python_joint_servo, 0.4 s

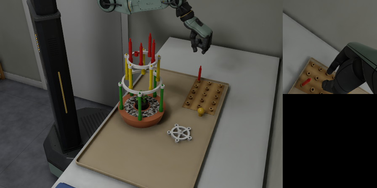R joints 48 17 89 -2 -69 3, 498 -454 207, -1 0 -100, 62 -78 0, 9, tips 20 37 149, 21 76 151, 8 53 89, -14 48 79. Torso joints 825. Base. Camera -276 -1494 907, 33 72 -60, 91 -41 0
arm.servo_j([0.845, 0.297, 1.546, -0.041, -1.202, 0.055])
arm.gripper.move(0.009)
arm.move_thumb(0.020, 0.037, 0.149)
arm.move_index(0.021, 0.076, 0.151)
arm.move_middle(0.008, 0.053, 0.089)
arm.move_ring(-0.014, 0.048, 0.079)
torso.move(0.825)
base.move(0.000, 0.000, 0.000)

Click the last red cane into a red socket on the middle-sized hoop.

arm.servo_j([0.828, 0.320, 1.309, 0.023, -0.983, -0.034])
arm.move_index(0.021, 0.075, 0.151)
base.move(0.000, 0.000, -0.001)
